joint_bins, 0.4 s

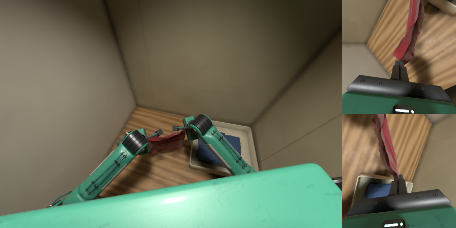R joints 7 21 -28 124 15 -92 -62, 487 -145 280, 44 15 -89, 88 13 45, 2. L joints 14 20 -48 125 5 -98 -30, 455 75 281, 47 -5 -88, -88 -13 -46, 2. Torso joints 921. Base. Head -9 52. Camera 129 -12 906, 61 -9 -79, -15 -99 0

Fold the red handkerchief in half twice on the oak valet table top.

118 131 126 134 126 129 132 11 119 131 124 134 125 129 131 0 128 128 128 128 128 128
